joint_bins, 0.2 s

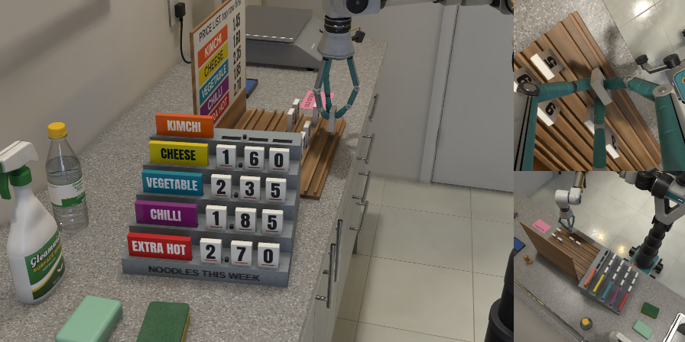R joints 95 89 -97 119 89 -88 -88, 422 -504 75, 1 0 -100, -46 89 0, 17, tips 0 -15 199, 12 7 200, -13 8 200. Torso joints 405. Base. Camera 227 921 728, 22 -84 -49, -97 -26 0

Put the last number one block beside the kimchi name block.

132 121 136 131 134 117 162 3 128 128 128 128 128 128 128 128 128 128 128 128 128
